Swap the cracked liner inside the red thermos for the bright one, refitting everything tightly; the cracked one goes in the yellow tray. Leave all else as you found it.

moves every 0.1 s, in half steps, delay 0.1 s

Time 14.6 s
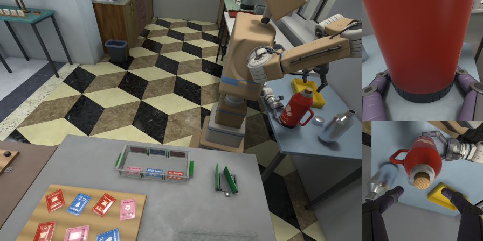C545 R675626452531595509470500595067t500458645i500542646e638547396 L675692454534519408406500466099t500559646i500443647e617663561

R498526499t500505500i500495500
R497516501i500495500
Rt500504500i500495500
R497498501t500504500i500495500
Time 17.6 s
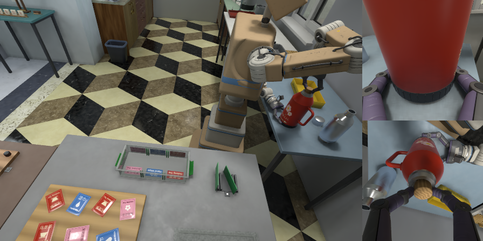C545 R675631451530595510470500595027t500479645i500522646e645558394 L675691454534519408406500466099t500559646i500443647e617663561

R499448502
R502438512500498500500
R516446539500492500500
R531470570499486502500
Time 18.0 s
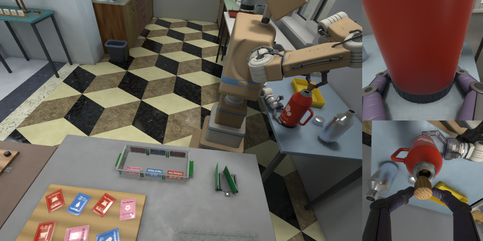C545 R676621452530595510469499595026t500479645i500522646e642553395 L675692454534519408406500466099t500559646i500443647e617663561

R544508593499482502500
R546546596500482500500
R537582581501486498500
R528606562502490496500e540560552
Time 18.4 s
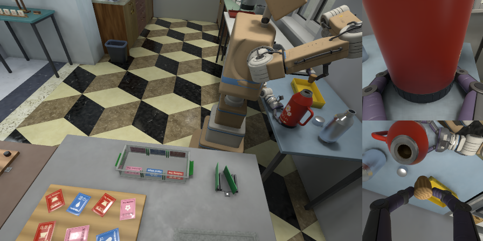C545 R684622468527595513459499591026t500479645i500522646e648553410 L675692454534519408406500466099t500559646i500443647e617663560

R521618548502492496500
R518620545501492498500
R518622545501492498500
R518622545501492498500
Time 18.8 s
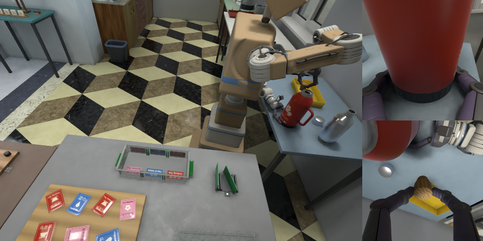C545 R689645480527595515453500588026t500479645i500522646e655567421 L675692454534519408406500466099t500559646i500443647e617663560

R517624542501492498500
R515622537501494498500
R509608526501496498500
R503588514
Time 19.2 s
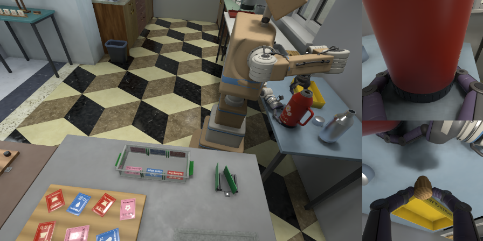C545 R693670489526595516448500586026t500479645i500522646e659584430 L675692454534519408406500466099t500559646i500443647e617663560

R498564504e498556504
R498540499
R496516498
hold
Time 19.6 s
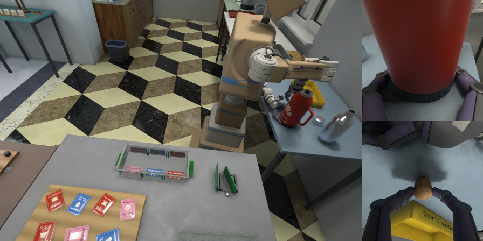C545 R694684491526595516448500585026t500479645i500522646e658595433 L675692454534519408406500466099t500559646i500443647e617664561

hold
hold
R496498500t500522491i500466484
R495498502t500505499i500491498e499510497
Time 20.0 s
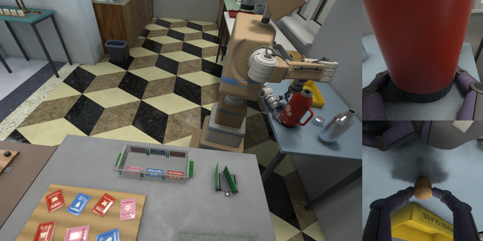C545 R694685491526595516448500585026t500479645i500522646e658595433 L675692454534519408406500466099t500559646i500443647e617663561

Rt500498500i500501500
Rt500497500i500503500
R498496499t500494500i500507500
R498490499t500479500i500521500e500504496
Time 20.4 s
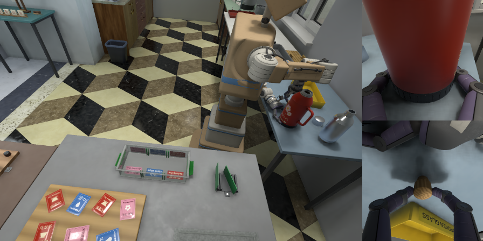C545 R694685491527595517448500585032t500476645i500524646e658596433 L675692454534519408406500466099t500559646i500443647e617663561

R497468501t500468500i500531500
R496442498500498500500t500461500i500537500
R496406494500496500500t500473501i500530500
R494384489499492502500e501418483 Le503500497
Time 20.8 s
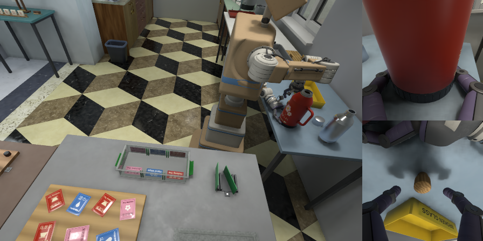C545 R694679491527595517447500585090t500445646i500552647e659594432 L675692454534519408406500466099t500559646i500443647e617663561

R490374478496484505500t500493500e494404478
R485370469492474508500e486396477
R481372463492470509500t500498500e475390476
R478374456491468511500t500501500e467392475
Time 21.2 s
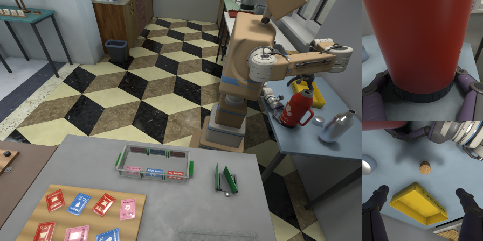C545 R692655487523596517439500579125t500429646i500570647e658576427 L675692454534519408406500466099t500559646i500443647e617663560

R471388442489462510500t500501500e462402468
R462406422486456511500e458416456
R453440403486454511500e459434443
R446470389484452513500e461448435
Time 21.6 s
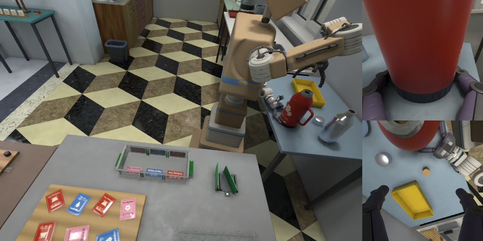C545 R687633476512598514420501561125t500429646i500570647e650556420 L675692454534519408406500466099t500559646i500443647e617663560

R447510390482450512500e473472442
R456544411483452510500
R472576444484460506500
R485592478489472504500
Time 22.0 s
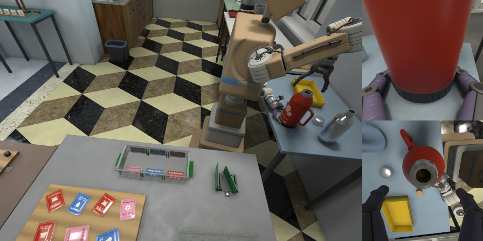C545 R677633455502600506405500531125t500429646i500570647e644549408 L675692454534519408406500466099t500559646i500443647e617663560

R496580498494486504500
R497554501
R497528501498498499500
hold
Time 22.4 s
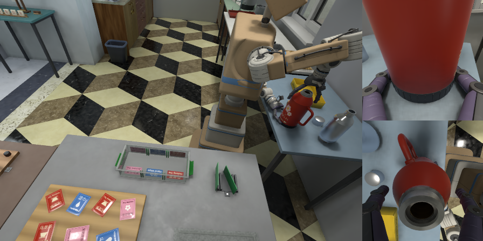C545 R675649452499600501402499518125t500429646i500570647e650557409 L675692454534519408406500466099t500559646i500443647e617663560

hold
hold
Rt500506500i500495500
Rt500512500i500489500
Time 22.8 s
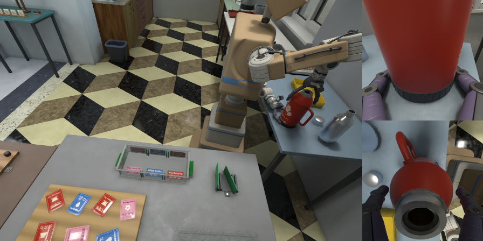C545 R675651452499600500402499517125t500429646i500570647e650558409 L675692454534519408406500466099t500559646i500443647e617663560

Ri500489500
Rt500508499i500489499
Rt500494500i500489500
Rt500502502i500490502
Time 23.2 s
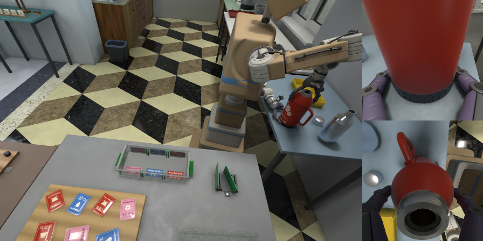C545 R675651452500600500402499518104t500439646i500560647e650558409 L675692454534519408406500466099t500559646i500443647e617663560

Rt500520503i500469501
Rt500540500i500451494
Rt500542498i500444489
R498498499500488500500t500542496i500440485
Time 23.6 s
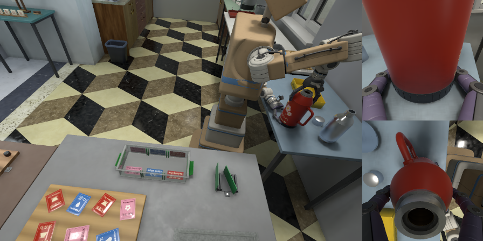C545 R675651452500600500402500518101t500439647i500556647e650558409 L675692454534519408406500466099t500559646i500443647e617663560

R498498499500470500500t500543495
R496498498500446500500
R496498498500428500500t500541496
R496496498500406500500e491480511
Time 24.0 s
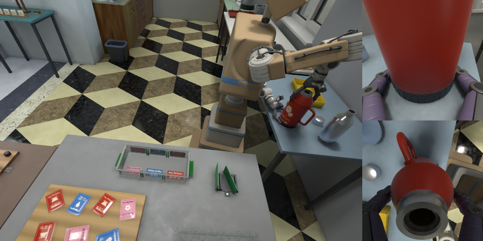C545 R675651452499600500400499498099t500441646i500557647e650557409 L675692454534519408406500465099t500559646i500443647e616663560

R496496498498390499500
R497496497499378497500
R499498497500376500500
R499498497500376500500
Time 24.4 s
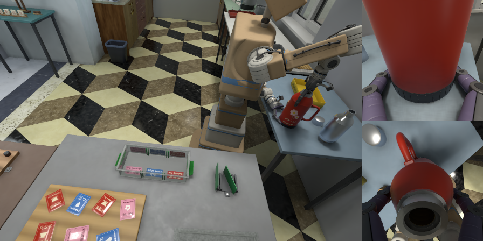C545 R675651451500600500426500433099t500441646i500557647e648553411 L675692454534519408406500466099t500559646i500443647e617663560

R499496497498376499500e490478518
R499498497498374499500 Lt500457496i500560486
R501498498498378499500
R501498498498380499500
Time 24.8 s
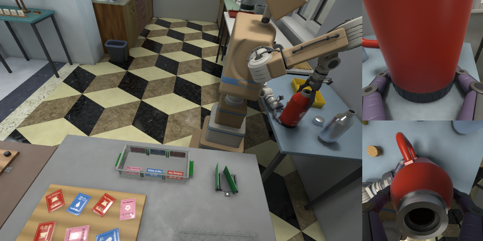C545 R675650451501600500506500400099t500441646i500556647e646549414 L675692454534519408406500466099t500559646i500443647e617663560

R503498499498380499500
R501498498498402499500e491486520
R501498498498430499500
R501498498498462499500
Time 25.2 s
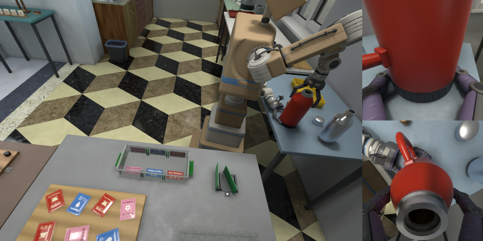C545 R676650451500600501575500434099t500441646i500556647e644546417 L675692454534519408406500466099t500559646i500443647e617663560

hold
hold
hold
R498498499 Lt500478501i500532499
R498496499499502497500 Lt500501500i500500501
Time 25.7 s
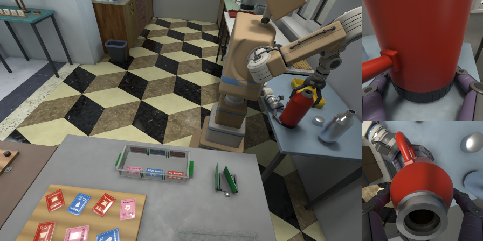C545 R676650451500600501585500448099t500441646i500556647e644546418 L675692454534519408406500466099t500559646i500443647e617663560

R500492500499510497500 Lt500502500i500498500
R500490500499524497500 Lt500504500i500496500
R498490499499558497500 Lt500511500i500491500
R496492500501590498500 Lt500512499i500487499
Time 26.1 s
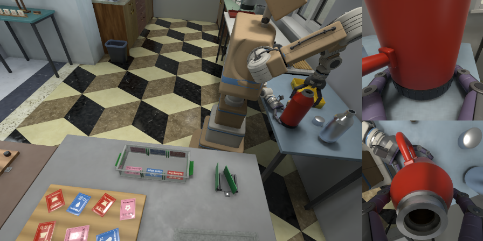C545 R676650451501600500579500439099t500441646i500557647e643546417 L675691454534519408406500466107t500562646i500439647e617663560

R493494501500614500500 Lt500507500i500493500
R495494502500620500500
R495494502500624500500e509514489
R495494502500622500500 Lt500499500i500501500
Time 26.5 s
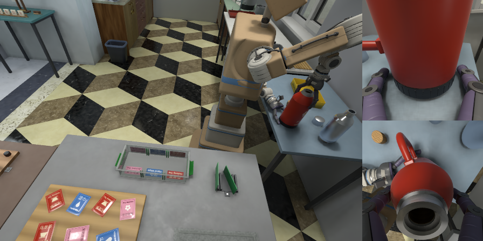C545 R676649451501600500511500401099t500441646i500557647e645548414 L675692454534519408406500466126t500572646i500429647e617663561

R495496502500622500500
R497496503500622500500
R497496503500622500500
R497494503500622500500e507516490
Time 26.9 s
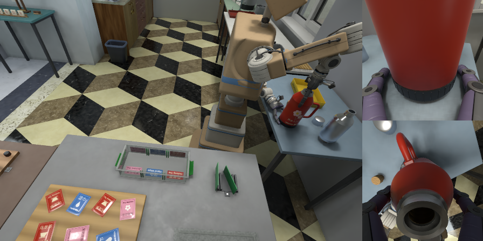C545 R675649451500600499432500427099t500441646i500557647e647552412 L675692454534519408406500466124t500571646i500430647e617663560

R497492503502624501500
R498492504500622500500
R498494504500622500500
R498496504500622500500e509518495
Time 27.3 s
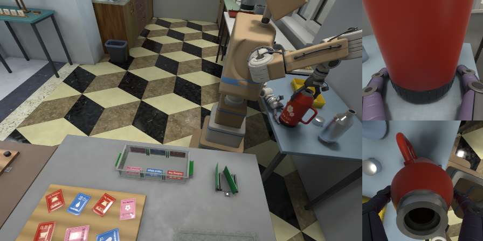C545 R675649452500600500400500505099t500441646i500557647e649556409 L675692454534519408406500466124t500571646i500430647e617663561

R501496503500622500500
R501494503500622500500
R499496502500624500500e504512495
R500496500500622500500e500500500
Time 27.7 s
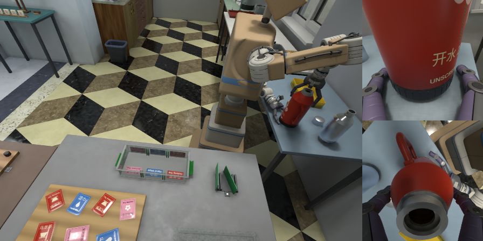C545 R676649452500600500439500579099t500441646i500557647e651560408 L675692454534519408406500466124t500571646i500430647e617663561

R500496500502624501500e500500500
R502494501502624501500e498496499
R501494498500624500500
R499494497500622500500e499498502
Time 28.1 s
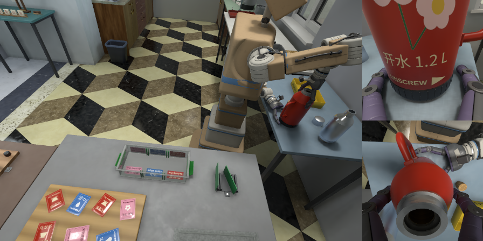C545 R676649452500600501521499598099t500441646i500557647e651560407 L675692454534519408406500466124t500571646i500430647e617663561

R499496497500620500500e498496499
R498496499500614500500
R498500499500586500500
R498504499502554501500
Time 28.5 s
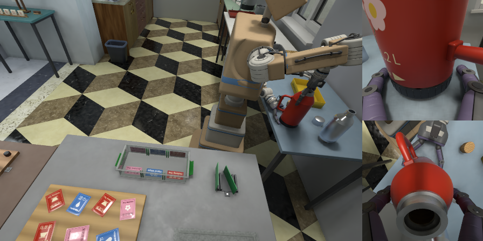C545 R676649452501600500586499551100t500441646i500557647e651561407 L675692454534519408406500466124t500571646i500430647e617663561

R498502499500526500500
hold
hold
hold
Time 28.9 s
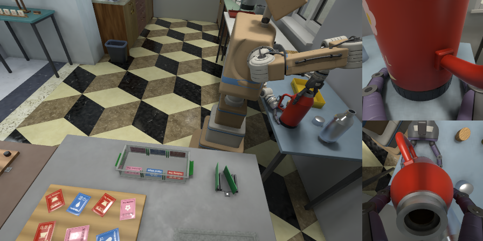C545 R677650452501600500594499535100t500441646i500557647e652563407 L675692454534519408406500466124t500571646i500430647e617663561

hold
Lt500492500i500508500
Lt500488500i500512500
Lt500489500i500511500
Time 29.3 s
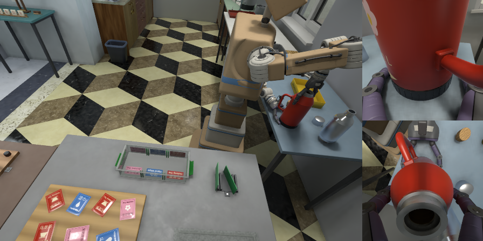C545 R677650452501600500593499536100t500441646i500557647e652563407 L675692454534519408406500466116t500567646i500434647e617663561

R498494499501502498500 Lt500492500i500511500
Lt500498501i500502501
Lt500489503i500527502
Lt500473502i500549496
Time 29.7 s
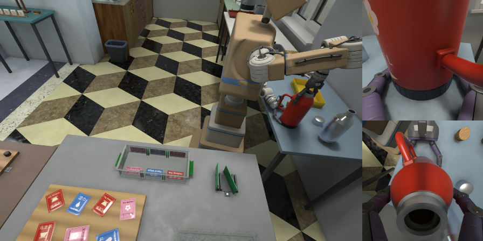C545 R677650451501600501594499535099t500441646i500556647e652563406 L675692454534519408406500466104t500560646i500439647e617663561

Lt500463498i500562488
R499494502501496498500 Lt500462498i500560488
R499494502501482498500 Lt500458495i500561485
R499494502501462498500
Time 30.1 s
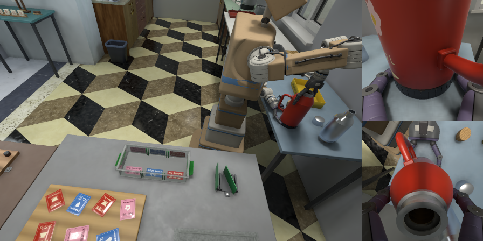C545 R676650451501600500593499537100t500440646i500556647e652563407 L675692454534519408406500466099t500559647i500443647e617663561

R498494504501430498500e495486507
R498494506501402498500
R498494506501388498500
R497494503501382498500e492480508
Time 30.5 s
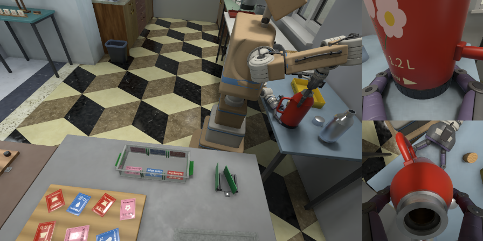C545 R676650452500600500561500579099t500440646i500556647e651561408 L675691454534519408406500466099t500558647i500442647e617663561

R497494503501380498500
R496494505503378499500
R496494505503376499500e492480509
R495496502503378499500
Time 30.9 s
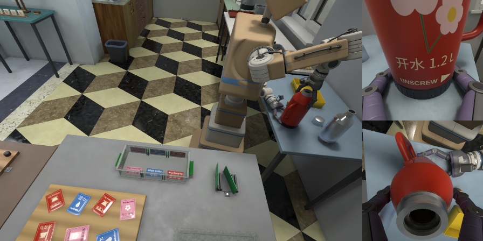C545 R676650452500600500482500598099t500440646i500556647e650557410 L675691454534519408406500466099t500558647i500442647e617663561

R495496502503378499500
R493496501502378501500e490480513
R494496499500378500500
R494496499500378500500
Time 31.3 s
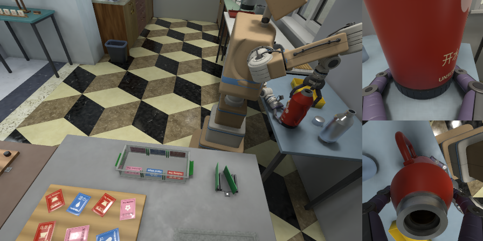C545 R675650452500600500414500551100t500440646i500556647e648553412 L675691454534519408406500466099t500558647i500442647e617663561

R496496498500378500500
R496496498500380500500e488480517
R497496497500380500500
R497496497500380500500
